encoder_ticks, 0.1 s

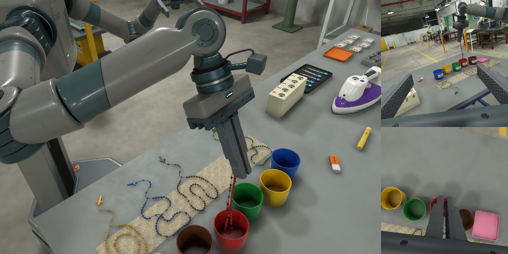R joints 102 80 -82 92 -110 98 58, 557 -710 249, 26 -33 -91, -79 -62 0, 5. L joints 40 32 -16 120 -79 62 -29, 559 58 304, 17 -98 -7, -98 -16 -7, 128. Torso joints 685. Camera 407 -1071 660, 11 77 -63, 99 -15 -1
3212,2962,1119,3092,797,3163,2710,5,2502,2406,1871,3409,1145,2752,1723,128,685

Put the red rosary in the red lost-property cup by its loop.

3145,2988,1096,3123,791,3078,2745,0,2502,2406,1871,3409,1145,2752,1722,128,685
